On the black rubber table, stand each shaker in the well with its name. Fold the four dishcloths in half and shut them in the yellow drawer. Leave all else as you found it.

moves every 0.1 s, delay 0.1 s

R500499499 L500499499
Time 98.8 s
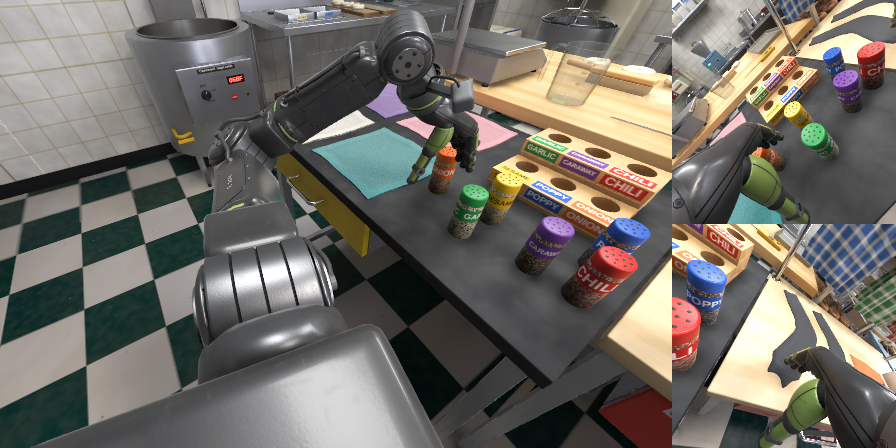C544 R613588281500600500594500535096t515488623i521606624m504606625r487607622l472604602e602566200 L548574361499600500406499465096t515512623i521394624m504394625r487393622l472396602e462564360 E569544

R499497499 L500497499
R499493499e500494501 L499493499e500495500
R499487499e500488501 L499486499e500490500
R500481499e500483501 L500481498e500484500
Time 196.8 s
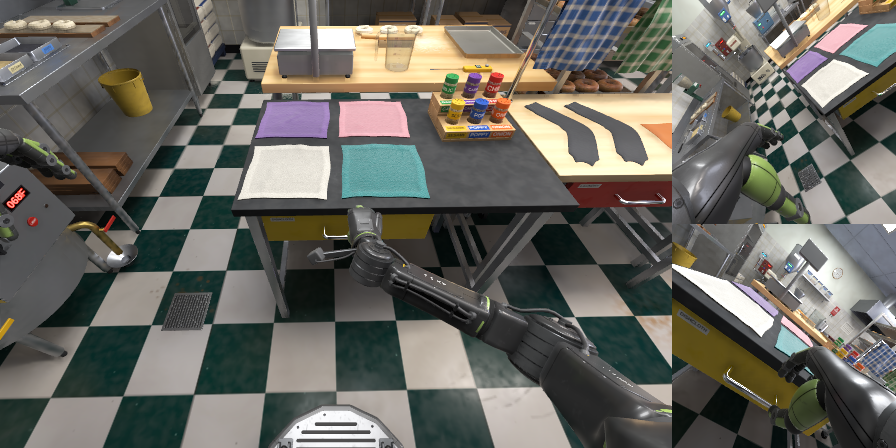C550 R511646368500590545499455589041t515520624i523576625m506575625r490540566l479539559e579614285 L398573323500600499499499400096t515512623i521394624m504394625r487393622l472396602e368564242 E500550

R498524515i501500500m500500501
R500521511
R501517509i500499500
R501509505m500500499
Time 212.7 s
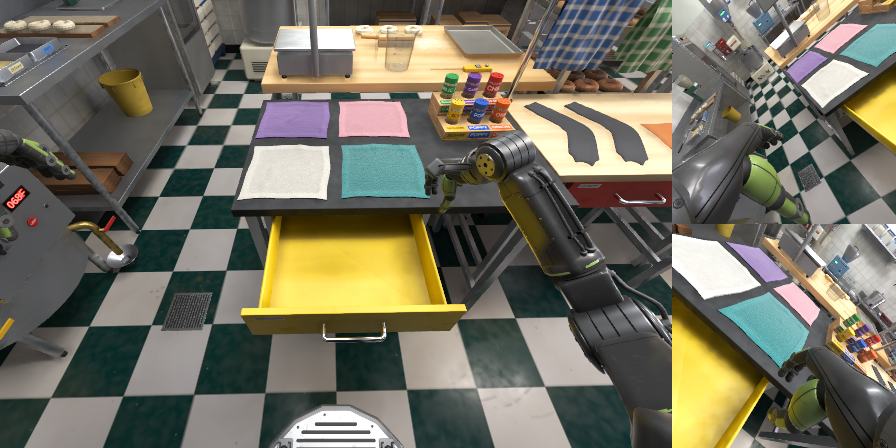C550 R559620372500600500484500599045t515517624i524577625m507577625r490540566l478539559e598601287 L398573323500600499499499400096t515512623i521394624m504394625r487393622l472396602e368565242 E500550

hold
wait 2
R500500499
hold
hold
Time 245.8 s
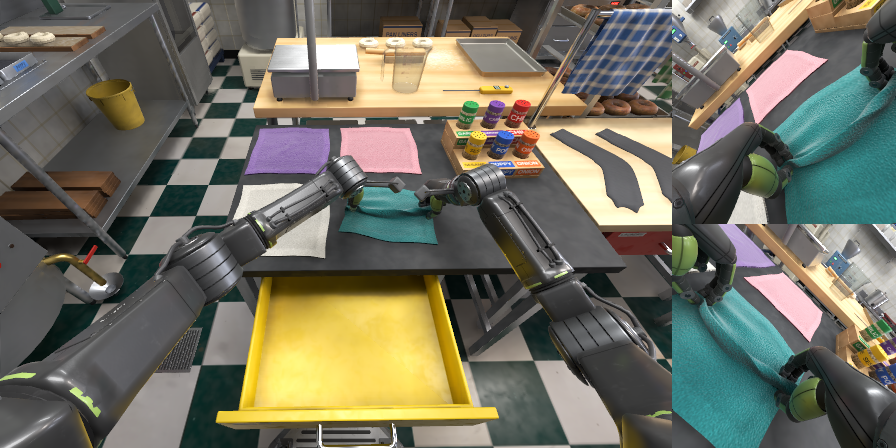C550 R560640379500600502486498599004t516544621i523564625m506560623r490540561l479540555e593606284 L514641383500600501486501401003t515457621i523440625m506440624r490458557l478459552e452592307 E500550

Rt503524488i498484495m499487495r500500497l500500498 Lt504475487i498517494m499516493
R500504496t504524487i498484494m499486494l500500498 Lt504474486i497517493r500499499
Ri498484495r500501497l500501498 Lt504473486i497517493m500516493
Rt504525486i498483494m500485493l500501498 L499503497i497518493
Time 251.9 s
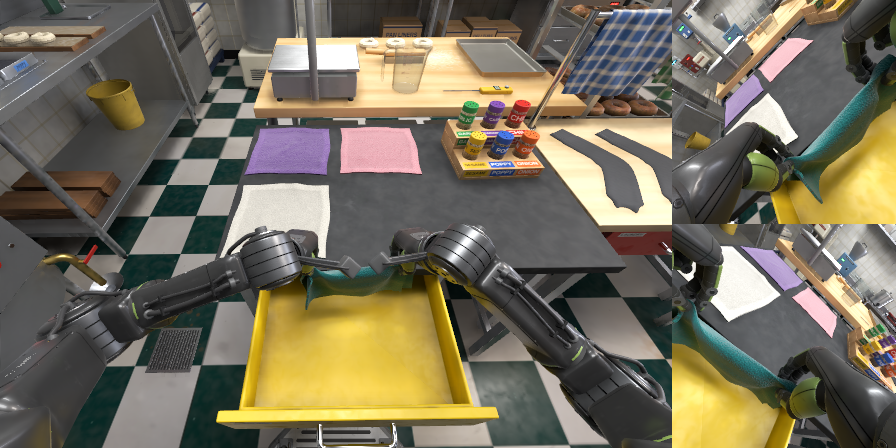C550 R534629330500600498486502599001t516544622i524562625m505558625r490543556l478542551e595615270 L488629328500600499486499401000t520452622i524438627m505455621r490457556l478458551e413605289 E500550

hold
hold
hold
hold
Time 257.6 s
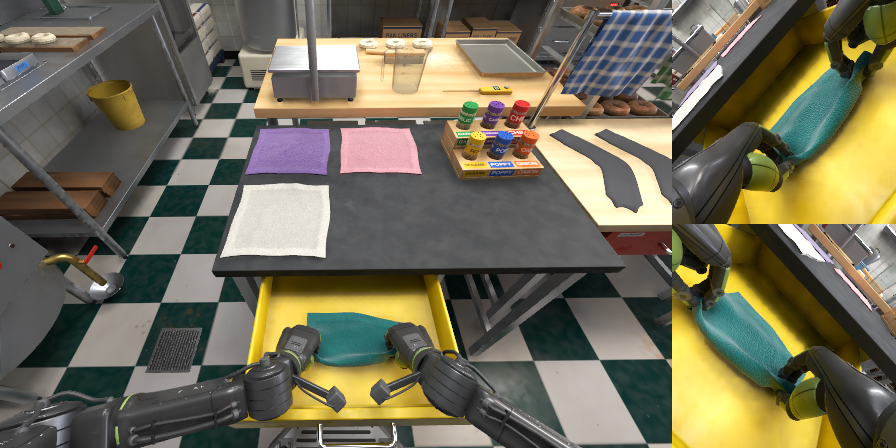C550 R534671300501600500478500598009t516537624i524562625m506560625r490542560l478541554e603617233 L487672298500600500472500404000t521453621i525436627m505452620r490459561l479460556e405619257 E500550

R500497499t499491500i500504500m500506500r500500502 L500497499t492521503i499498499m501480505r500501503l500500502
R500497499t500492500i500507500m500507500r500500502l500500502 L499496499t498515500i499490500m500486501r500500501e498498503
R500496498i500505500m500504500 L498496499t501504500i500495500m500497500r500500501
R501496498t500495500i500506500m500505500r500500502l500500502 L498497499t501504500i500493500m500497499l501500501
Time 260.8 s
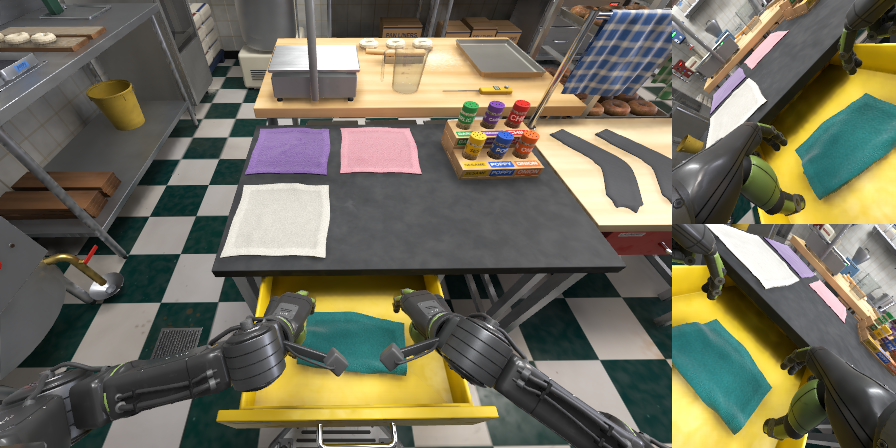C550 R537643307500600500483500599076t515501624i524593625m506593625r490540566l479539560e604616246 L485643305500600500482500402076t515499624i524407625m507407625r490460566l479460559e407616269 E500550

R501485509500502500500t501497500i500503500m500503500 L499484510500497500500t500503500i500497500m500497500
R501486508 L499487508500497500500t500502500
R500488507501501500500t500499500 L499489506500497500500
L499493503
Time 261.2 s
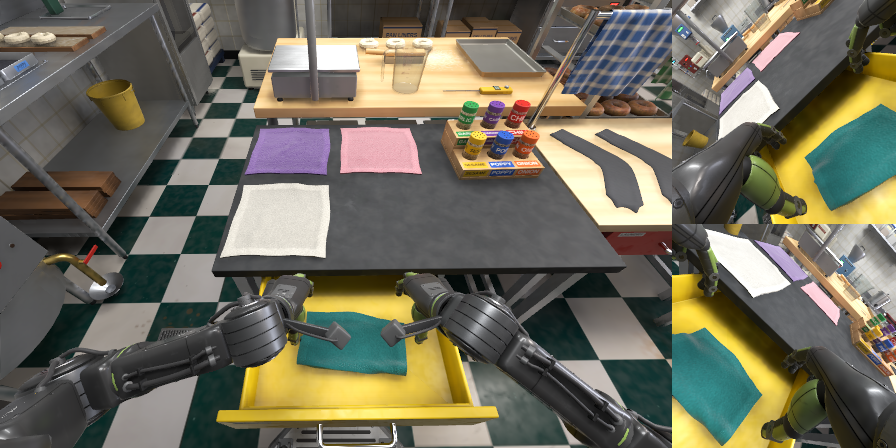C550 R537637312500600500485500599083t515498624i524596625m506596625r490540566l479539560e602617251 L484637309500600500486500401083t515503624i524404625m507404625r490460566l479460559e410615272 E500550

R500497501
R500499499 L500499499
hold
hold
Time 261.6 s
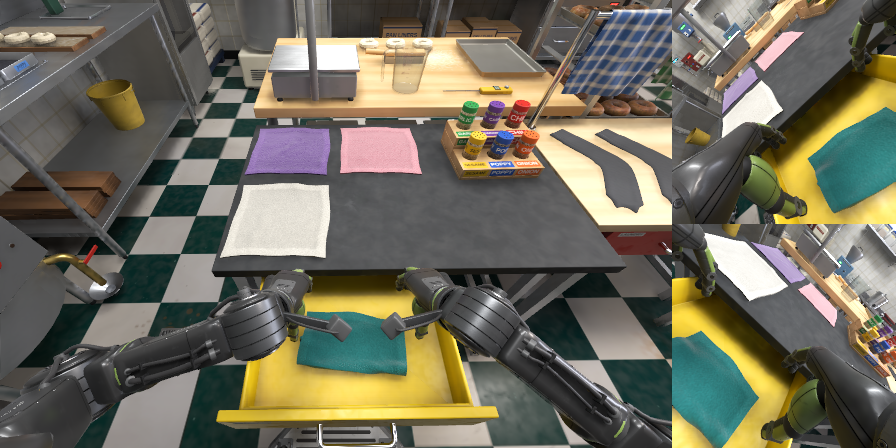C550 R537636312500600501486499599084t515497624i524596625m506596625r490540566l479539560e602617251 L484636310500600500487500401084t515503624i524404625m507404625r490460566l479460559e410615273 E500550

hold
R499504496t500504500i500499500m500498500 L500504497501501500500t500497500i500502500m500502500
R498509492501500501500t500510501i499496500m500495500r500500498l500500499 L501509494502501500500t500490501i500505501m500505500r500500498l500500499
R497512488502499501500t500506500i500497500m500497500r499500500l500500499 L502512491503501499500t500495501i500503501m500503500r500500499l500500501
R496513486t501515500i499491501m500491500r500500498l500501498 L502514490503501499500t500485501i500508501m500508500r500499498l500500499
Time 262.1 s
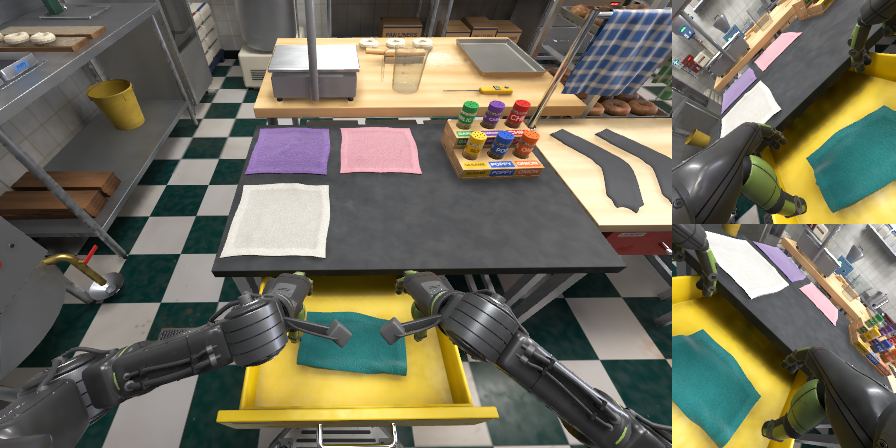C550 R537638310499600502486498599075t515503625i524593625m506593625r490540565l479539559e603617246 L485639308501600502486502401075t515497625i524407626m507407625r490460565l479460559e409616270 E500550

R496515486502499500500t500501500i500498500m500498500r500500501l500500501e505497483 L502515490503501500500t500500499i500502499m500503500r500500501l500500501
R496516486503499500500t500511500i500493500m500492500r500500499l500500499e506496482 L502516489503501500500m500505500
R497516486t499497499i500499499m500497500r500500501l500500501 L502516489504501499500t500502499i500501499
R497516486502500501500t500501499i500497499m500495500r500500501 L502516490504501499500t500495500m500504500
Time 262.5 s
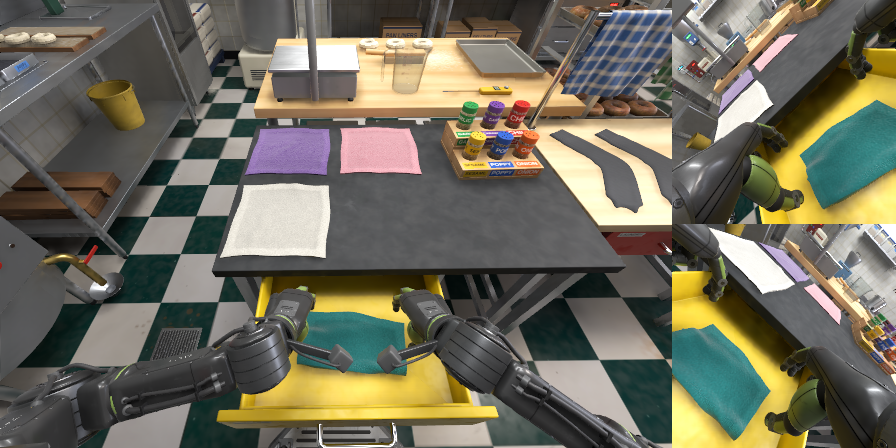C550 R535645304499600505484495599059t515513625i523587626m506586625r490540565l478539558e605616239 L486646304501600506485506401068t515495625i524410625m507413625r490460566l479461559e407618264 E500550

R496516486503499501500t500501500i500499500m500499500 L503516490503501500500t501481499i499510500m500509499r500500498l500500498e497502491
R496516486t501510500i500496501m500496500r500500499l501500499 L503516490503501500500t500496500i500506500m500505500r500499500l500501500e498502492
R497516487502499501500t500503500i500494500m500496500r500500501l501500500 L502516490503501499500t499500500i500505500r500500501e497502490
R497516488502499501500i500496500m500496500 L501517491503501499500t500501500m500501500r500500501
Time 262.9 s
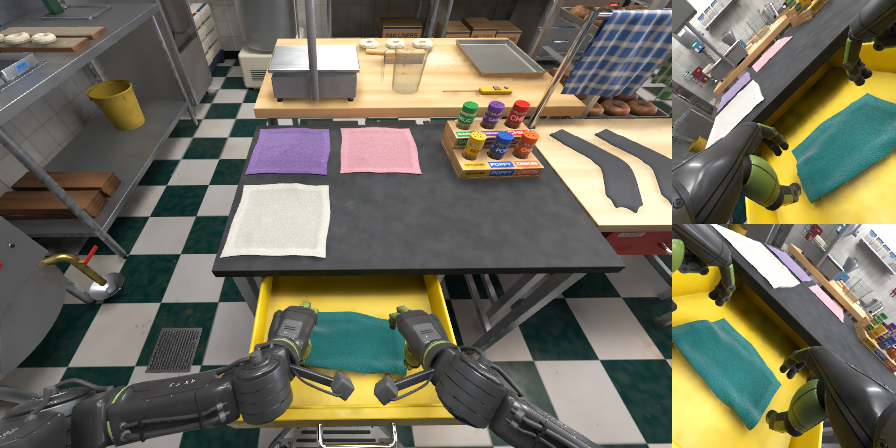C550 R534652299498600508483492598052t516516624i523584626m506582625r490540565l479539559e606615231 L487653300502599511483512402050t515484624i523418625m507420625r490460565l478461559e406619260 E500550

R497518492t499500500i500500499m500499500r500500501 L501518494t500499500
R498519496501500500500t500499500i500499500m500499500 L501519497501500500500t500500499m500501500
R499520498t500499500 L500519499t500502500m500499500
R500519500 L500519500
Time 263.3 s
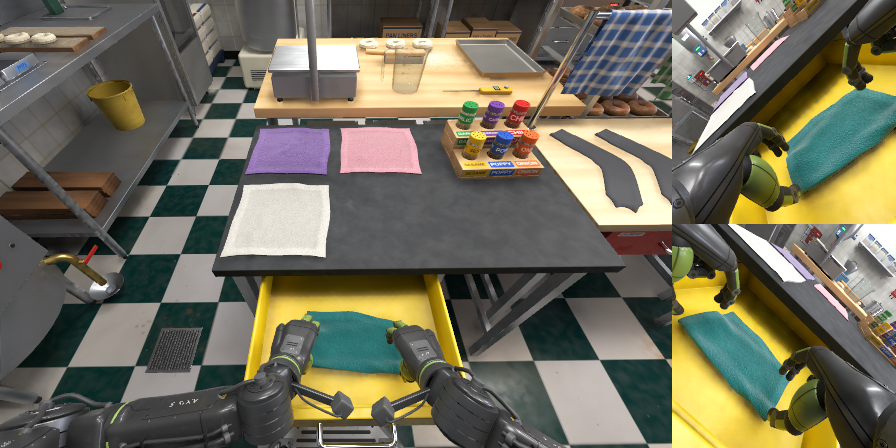C550 R533660296498599510482490598050t515515624i523581625m506580625r490540566l479539559e605615227 L488661298502599514483514402050t515485624i523419625m506420625r490460566l478461559e405619256 E500550

R500516500 L499516501
R500514500 L500514500
R500512500 L500512500
R500509500 L500510500e500499502
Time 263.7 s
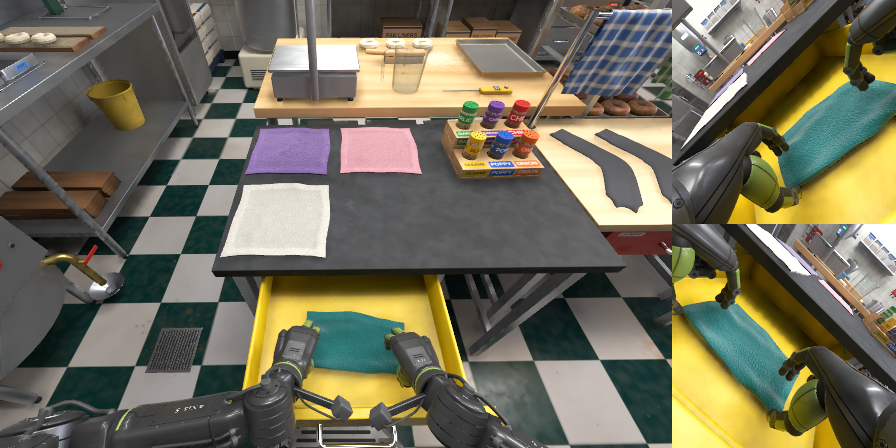C550 R533668296498599510482490598050t515515624i523580625m506579625r490540566l479539559e604615226 L488668298503599514483514402052t515487624i523419625m507419625r490460566l478461559e406620255 E500550

R500505500 Le499498503
L499501501
hold
hold
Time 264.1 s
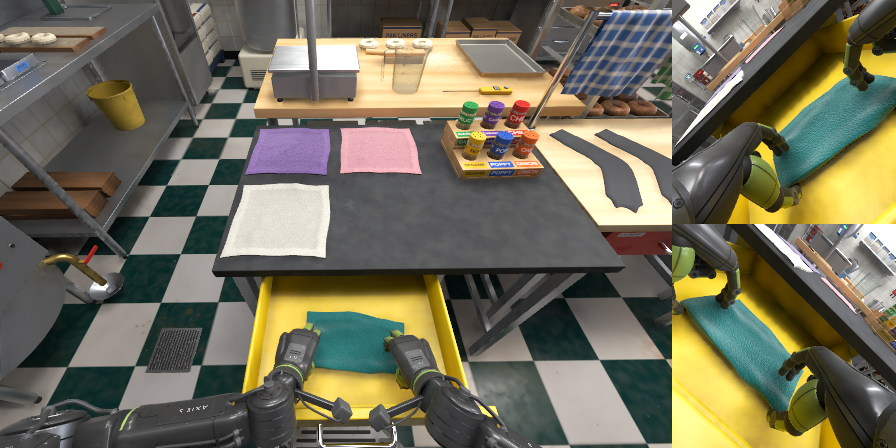C550 R533670296498599510482490598050t515514624i523580625m506579625r490540566l479539559e604616226 L488670298503599514483514402052t515487624i523419625m507419625r490460566l478461559e406620255 E500550

hold
R500500501 L500500500
R500501501 L500501500
R500502501 L500502500
L500502501
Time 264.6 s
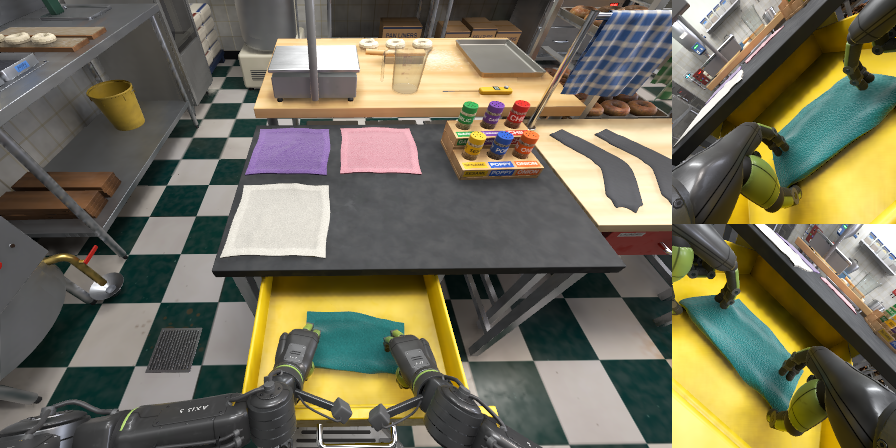C550 R533671296498599510482490598050t515514624i523580625m506579625r490540566l479539559e604616226 L488671298503599514483514402052t515487624i523419625m507419625r490460566l478461559e406620255 E500550

R499501500 L500502501
R499502500
L500501500
R500501501 L500502500
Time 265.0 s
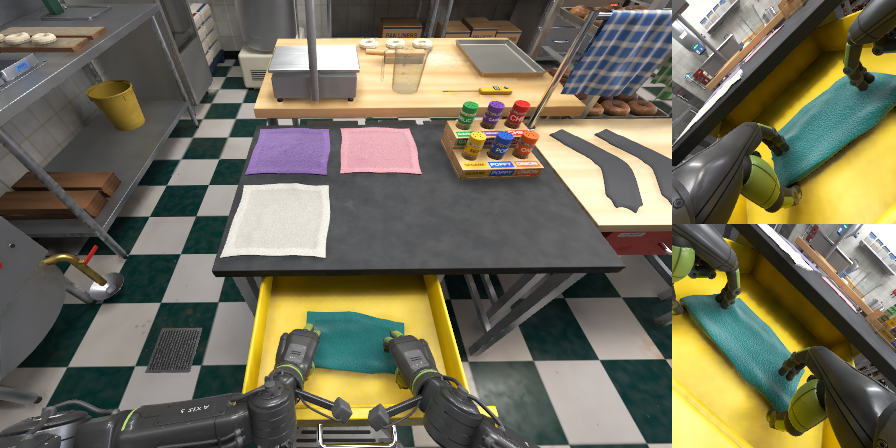C550 R533671296498599510483490598050t515514624i523580625m506579625r490540566l479539559e603616226 L488671299503599514483514402052t515487624i523419625m507419625r490460566l478461559e406620255 E500550

R500502501 L500502500
L500502501
R500502500
R500502500 L499501500
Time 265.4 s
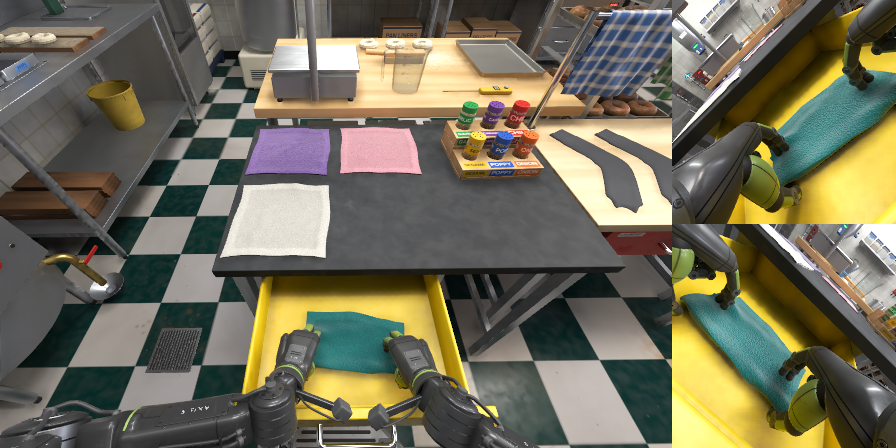C550 R533672296497599510482490598050t515514624i523580625m506579625r490540566l479539559e603616226 L488672299503599514483514402052t515487624i523419625m507419625r490460566l478461559e406620255 E500550

R500502500 L499502500
R500502500
L500502501
R499501500
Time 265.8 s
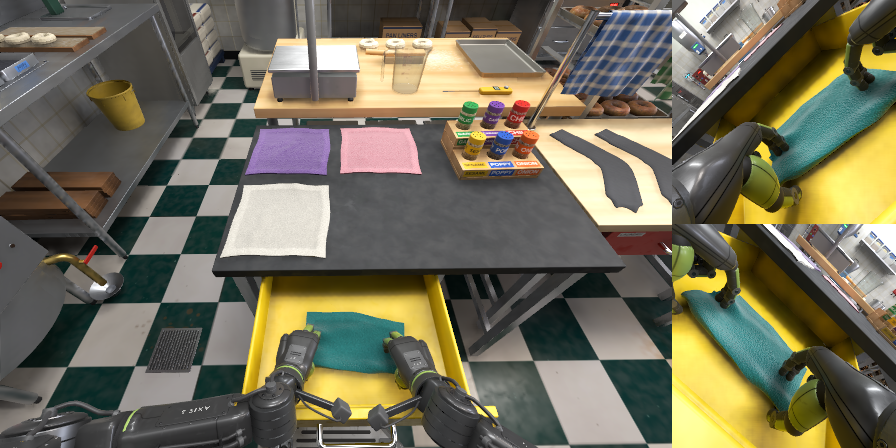C550 R533673296498599510482490598050t515514624i523580625m506579625r490540566l479539559e603616226 L488673299503599514483514402052t515487624i523419625m507419625r490460566l478461559e406620255 E500550

hold
R500500501 L500500500
hold
Lm500500501
hold
R500500500
R500501500 L500501500
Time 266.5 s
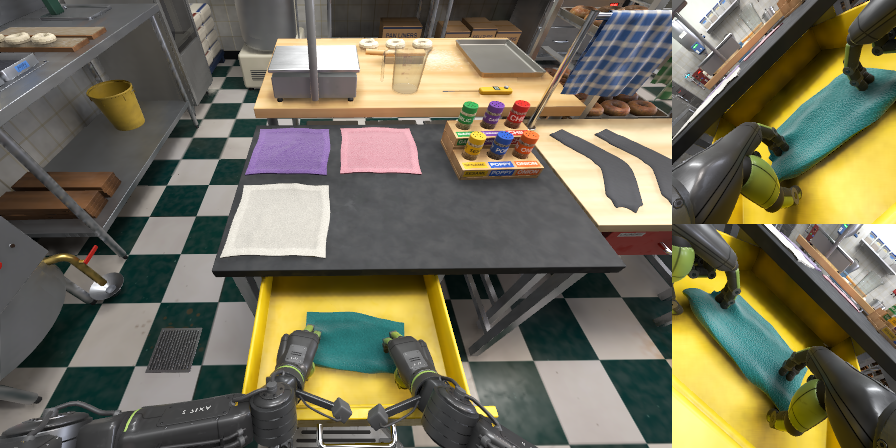C550 R533674296498599510482490598050t515514624i523580625m506579625r490540566l479539559e603616226 L488674299503599514483514402052t515487624i523419625m507419626r490460566l478461559e406620255 E500550

R500502500 Lm499501500
R499502500 L499502500
R499502500
R500502500
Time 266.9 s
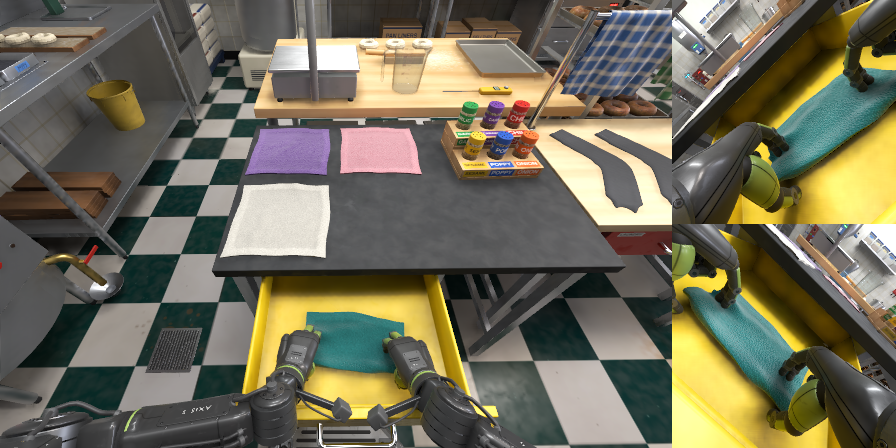C550 R533674296497599510482489598050t515515624i523580625m506579625r490540566l479539559e602617226 L488674299503599514483514402052t515486624i523419625m506420626r490460566l478461559e406620255 E500550

Ri501499500 L500501501m500500499
Ri501500500 Lm501501499
Rt501505500i500498500m500498500r500500499 Lt501495500i500502500m501503499l501499500
Rt501511499i499495500m500495499r500500497l500500498 L499502500t501488499i500505500m500506499r500500497l501499498
Rt501518497i499492499m500492498 Lt501482498i500508500m500508499l501500497
Rt501513498i500493499m500493499r500500497l501500497 L499501501t501487498i500507499m500507499r500500497l501500497
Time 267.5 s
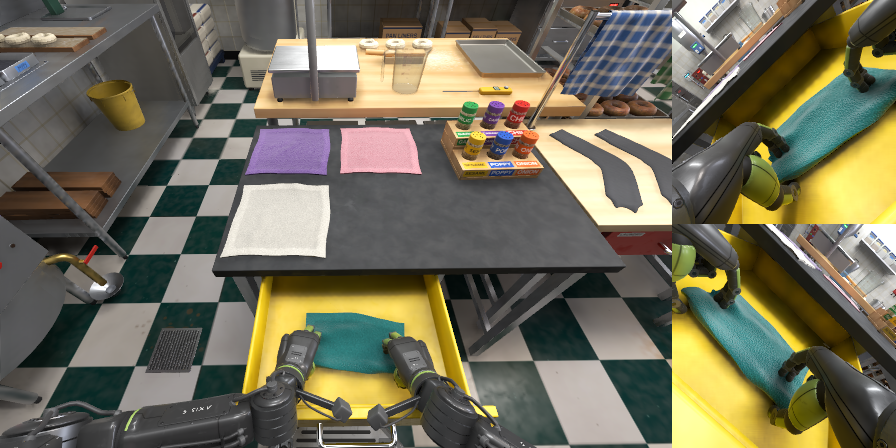C550 R533675296497599510482489598035t516525623i523575625m506575624r490540564l479539558e602616226 L488674299503599514483514402036t516476624i523424625m506426624r490460564l479461558e406620255 E500550

R500501500t501512498i500491499m500492499r500500497 Lt500492499i500507499m500506500r500500497l501500497
Rt500505500r500500497l501500498 L500500501t500498500r500500497
Rt500501500i500496500m500497500r500500497l500500498 L500501500t500502501r500500497l500500498
R500502500t499497501m500498501r500500497l500500498 L500501500r500499497l500500498
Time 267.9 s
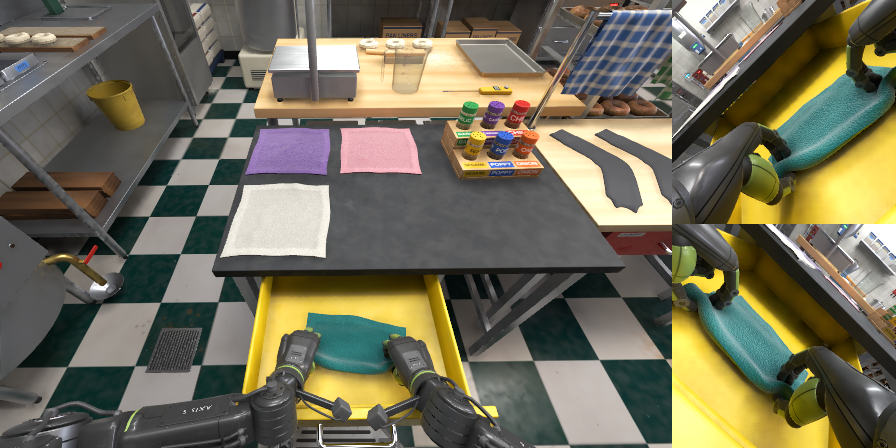C550 R533675296497599510482489598019t516534622i523568624m506568623r490540561l479540555e602617226 L488674299503599514483514402024t516470623i523430624m506431624r490460560l479461555e406620255 E500550

Rt499496501m500499501l500500498 Lt499503501i500501501m500501501r499499499l500499499
Rt499496501m500500501r500501499l500501499 L500501500r499499500l500499500
Rr499502500l500501500 Lt499503501r500499502l500500502
Rt500497501i500500501r499502501l500500502 L499502500i500501500r500500503
Rm500501501r500501502 Ll500500502
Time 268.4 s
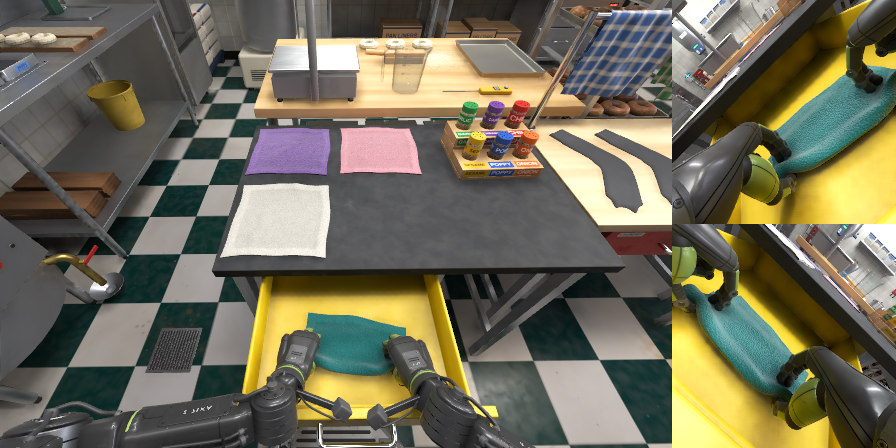C550 R533675297497599511482489598023t515529623i523568625m506567624r490541559l479540553e602617226 L488674299503599514483515403025t515471624i523431625m506432625r490459560l479460555e406620255 E500550

Ri500501501r500500502 Lr500500502l500500502
Rt500498500m500502501r500500502l500500502 Lr500500502
Rt500497500i500503500m500503501r500500502l500499503 Lt500505501i500498500m500498501r500500502l501501502
Rt500496500m500504501r500500502l500499504 Lt500506501m500496501r500500502l501501503
Ri500503500r500500502l501499503 Lt500507500i500497500r500500502l500500502
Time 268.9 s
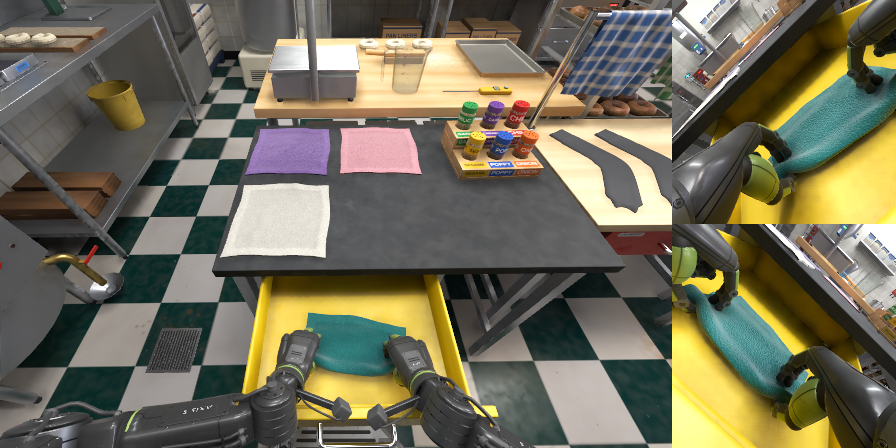C550 R533675297497599511482489598029t515525624i523569625m506569625r490541563l478539558e602617226 L488674299503599514483515403026t515472624i523430625m506431625r490459564l479461558e406620255 E500550

Ri500503500m500503501r500500502 Lt499508501m500496500
R501501500t500498501m500503501r500500502 L499501500t499508501m500497500
Ri501502501m500503501 Lt499508501
R500502500t500502501i501498501m500499501r500499501 L500502500t500504501m500499500
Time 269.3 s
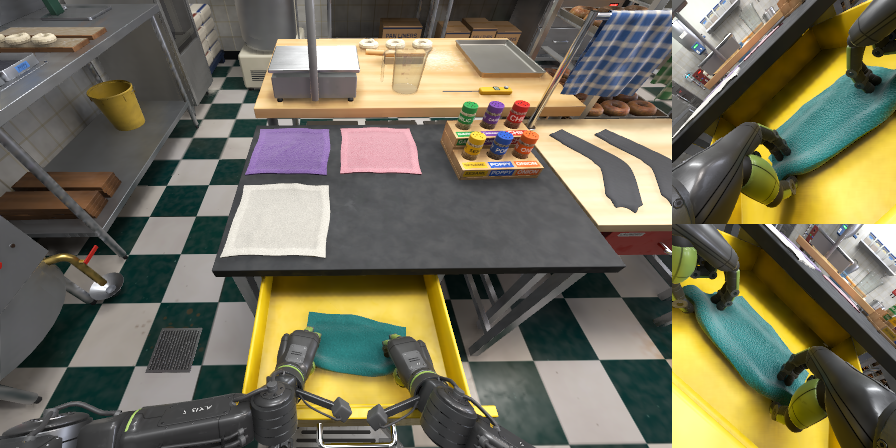C550 R533674296497599510482489598033t515523624i523571625m506571625r490541565l479539560e602616226 L488674299503599514483514402033t515476624i523428625m506428625r490459565l478461559e406620255 E500550

Rt500506499i500498500m500497500 Lt500494499i500503499m500503499
Rt501514497i499494499m500493499r500500497l500500498 Lt501487498i500506499m500506499r500500497l501500497
R501502500t501516496i499492498m500492498l501500497 L499502500t502483496i499508499m500508498
Rm500493498r500500497 Lt501487497i499507499r500500497
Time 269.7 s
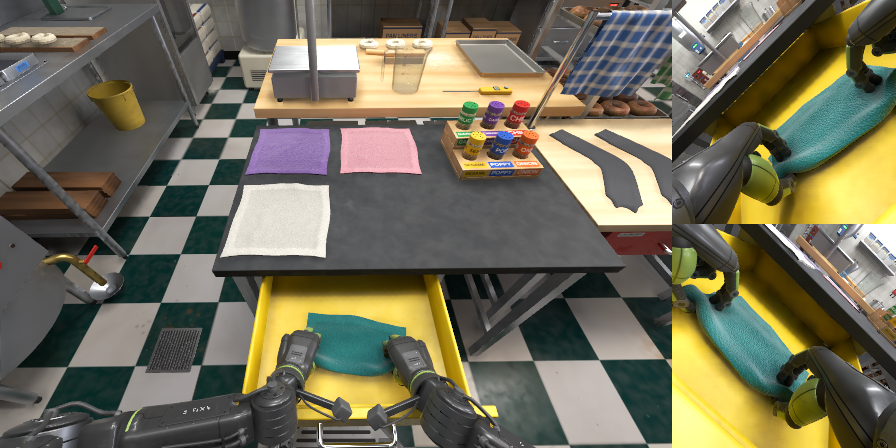C550 R533674297497599511482489598012t516537622i523565624m506564624r490541563l479539557e602617226 L488674299503599514483514402014t516463621i523434624m506434623r490459563l479461557e407620255 E500550

Rt500509497i499494498m500494498r500500497l501501497 Lt501491498i499506499m500506499r500500497l501500498
Rt500505499i500496499m500496499 L499501500i500506499l501500498
Rt500502500i500497500m500498500r500500497l500500498 Lm500504500r500500497l500500498
R500502500t500500501r500500497l500500498 L499502500t500499500i500504500l500500498
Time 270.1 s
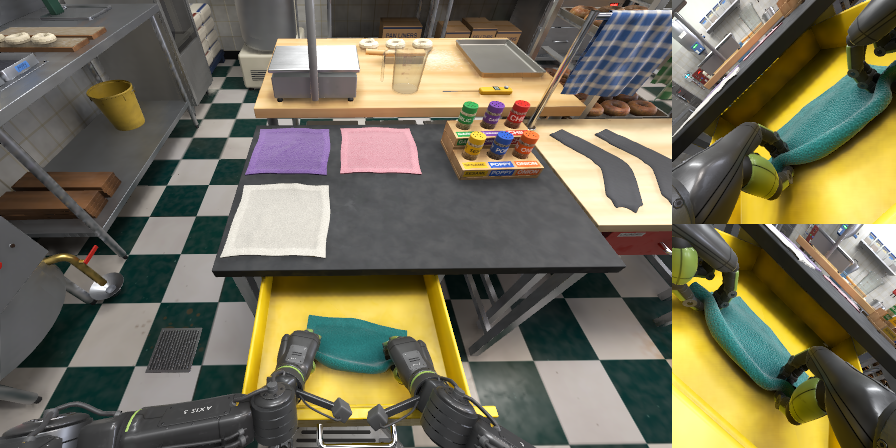C550 R533675297497599510482489598009t516539622i523563624m506561623r490540560l479539554e602617226 L488674299503599514483514403008t516460621i524437624m506437624r490459560l479461554e406620255 E500550

Rt500498501i500499501m500499501l500500498 Lt500501501i500502500m500502500r500499497l500500498
Rt499500500i500498500m500498500r500501498l500501498 Lt499500500i499503500l500499498
Rt500504499i500497500m500497500 Lt500497499i499504499m500503499
Rt500506498i499496499m500496499r499501499l500501499 Lt500495498m500504499r499499499l500499499
Rt501510496i499494498m499495498r499501499l500501499 L499501500t501491497i499506498m499505498r499499499l500499499
Rt501511496i499493498m499494498
